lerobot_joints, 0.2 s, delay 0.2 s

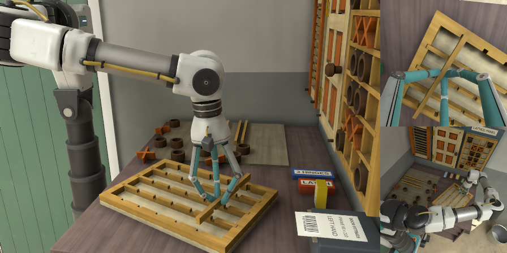R joints 90 69 -104 79 -87 71 37, 550 -460 59, 8 3 -100, -88 46 -6, 5, tips 0 -13 199, 5 5 198, -5 5 197. Torso joints 439. Base. Camera 600 -1120 458, -15 93 -32, 99 14 -4
{"j1.pos": 89.9, "j2.pos": 69.3, "j3.pos": -104.1, "j4.pos": 78.9, "j5.pos": -86.8, "j6.pos": 70.5, "j7.pos": 36.7, "grip.pos": 3, "thumb_x.pos": 0.0, "thumb_y.pos": -13.0, "thumb_z.pos": 198.5, "index_x.pos": 4.7, "index_y.pos": 4.7, "index_z.pos": 197.6, "middle_x.pos": -5.2, "middle_y.pos": 4.8, "middle_z.pos": 197.3, "t1.pos": 438.9, "forward.pos": 0.0, "left.pos": 0.0, "turn_left.pos": 0.0}

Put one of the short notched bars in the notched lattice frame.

{"j1.pos": 89.5, "j2.pos": 69.3, "j3.pos": -104.2, "j4.pos": 79.1, "j5.pos": -87.1, "j6.pos": 69.9, "j7.pos": 37.0, "grip.pos": 0, "thumb_x.pos": 0.0, "thumb_y.pos": -3.2, "thumb_z.pos": 195.5, "index_x.pos": -4.1, "index_y.pos": -2.2, "index_z.pos": 193.5, "middle_x.pos": 3.4, "middle_y.pos": -2.1, "middle_z.pos": 193.4, "t1.pos": 438.9, "forward.pos": 0.0, "left.pos": -0.1, "turn_left.pos": 0.0}
